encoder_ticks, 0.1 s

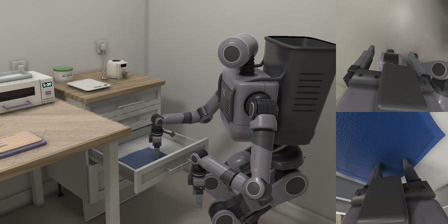R joints 25 26 -28 82 33 -93 22, 454 -282 450, 1 0 -100, -2 -100 0, 60. L joints 4 30 -41 118 25 -99 49, 278 179 455, 0 0 -100, 0 -100 0, 94. Torso joints 118. Camera 484 1511 1324, -5 -94 -33, -100 4 2
2328,2348,1724,2977,2428,995,2300,60,2090,2391,1576,3391,2333,922,2602,94,118

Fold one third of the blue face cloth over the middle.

2291,2374,1745,3014,2438,990,2317,60,2091,2390,1576,3391,2333,921,2602,94,118
